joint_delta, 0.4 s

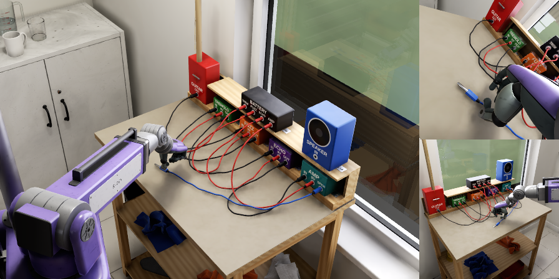R joints -51 78 15 -6 -42 13, 418 470 878, -3 1 -100, 74 67 -1, 6, tips 17 30 104, 18 66 105, 6 36 87, -8 32 78, -19 32 71. Torso joints 683. Base. Camera 146 -916 2053, 23 76 -61, 96 -29 0

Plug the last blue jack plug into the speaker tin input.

R497483496504523495499t500500500m500500500r500500499l500500500 B500500500
